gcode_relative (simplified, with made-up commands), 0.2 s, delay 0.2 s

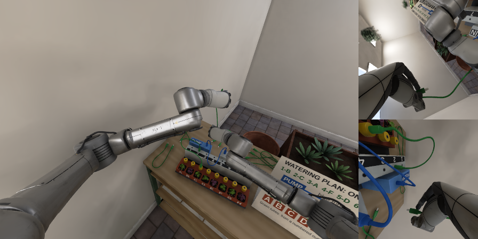R 729 -218 183, 80 -27 -54, 35 94 5, 10, tips 16 32 134, 16 69 135, 7 47 80, -11 44 72. L 699 -182 445, 90 -27 -34, 29 96 0, 0, tips 18 -39 122, 19 -61 124, 7 -49 68, -11 -47 60. Base. Head 0 42. Camera 140 -2 816, 74 0 -67, 0 -100 0

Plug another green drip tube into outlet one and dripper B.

T1 G91 G1 X-0.8 Y1.0 Z-2.3 A0.0 B0.0 C0.0 S4.4
T1 M100 (thumb) 0.5 4.1 0.0
T1 M100 (index) 1.3 -3.7 0.1
